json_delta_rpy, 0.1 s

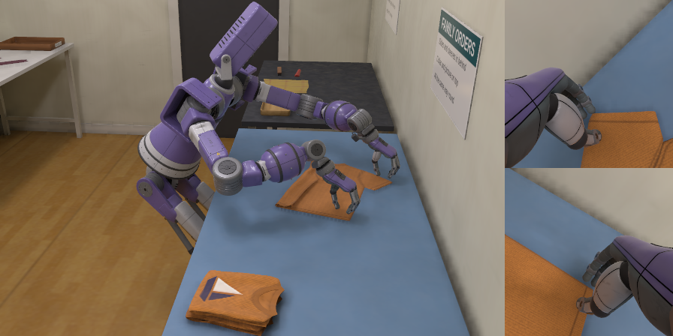R 626 -198 838, 4 0 -100, 100 -1 4, 26, tips 15 26 124, 21 67 125, 4 68 125, -13 68 122. L 713 108 838, 4 0 -100, -100 0 -4, 26, tips 15 -26 124, 21 -67 125, 4 -67 125, -12 -68 122. Base. Camera 913 -1797 1720, -33 85 -42, 93 36 0

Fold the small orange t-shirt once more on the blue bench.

{"right": {"position": {"x": 0.7, "y": -0.1, "z": -4.1}}, "left": {"position": {"x": 0.0, "y": 0.2, "z": -3.4}}}
